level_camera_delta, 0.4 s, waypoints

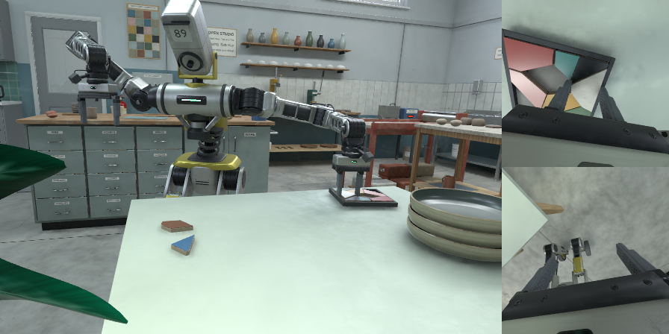R -498 101 1106, 0 100 0, -98 0 18, 110. L 334 305 1055, 0 100 0, -100 0 -6, 50. Base. Camera 341, 1 21 98, 100 -3 0

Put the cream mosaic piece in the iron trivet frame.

R500500500 L500500500500501500515 B500500500
